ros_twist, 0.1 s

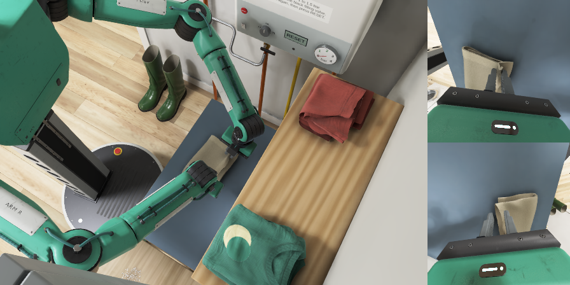R 598 27 982, -5 18 -98, -98 20 8, 24. L 619 174 942, -27 -11 -96, 95 -21 -25, 12. Base. Camera 816 -273 2142, -20 35 -91, 92 38 -6

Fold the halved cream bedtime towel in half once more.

right_twist: {linear: {x: 0.000, y: 0.000, z: 0.000}, angular: {x: 0.00, y: 0.00, z: 0.00}}
right_gripper: {position: 0.024}
left_twist: {linear: {x: 0.009, y: -0.002, z: -0.002}, angular: {x: -0.04, y: -0.11, z: 0.00}}
left_gripper: {position: 0.016}
cmd_vel: {linear: {x: 0.000, y: 0.000}, angular: {z: 0.00}}
